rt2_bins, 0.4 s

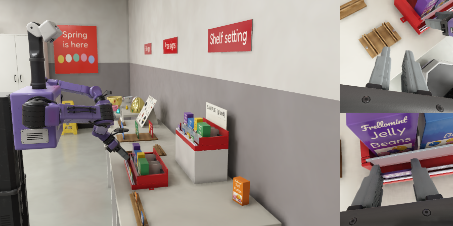R 459 180 67, 67 -1 -75, -1 -100 0, 43. L 402 432 249, 49 -50 -71, -71 -70 0, 20. Base. Camera 293 -1560 628, 23 96 -18, 97 -24 0

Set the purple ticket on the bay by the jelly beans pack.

0 128 128 122 128 128 128 148 128 128 128 128 128 128 200 128 128 128
